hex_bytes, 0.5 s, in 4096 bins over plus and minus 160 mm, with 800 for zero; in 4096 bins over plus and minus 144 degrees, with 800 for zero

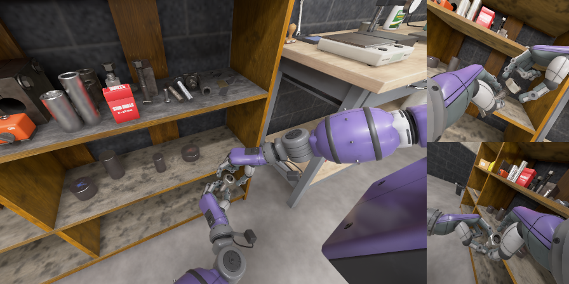R 50 451 329, -36 93 -4, -91 -34 24, 33, tips 15 14 125, 15 80 126, 7 44 74, -10 40 65. L 30 499 326, 37 33 87, 81 35 -48, 12, tips 15 -32 124, 24 -59 125, 6 -59 125, -10 -43 56. Head -36 42. Camera 1083, 0 67 74, 100 0 0

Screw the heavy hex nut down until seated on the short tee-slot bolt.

8117FA7FE7FD8025B2A83800800800800800800800800800800800800800800800800800800FFF800800800800800800800800800800800800800800
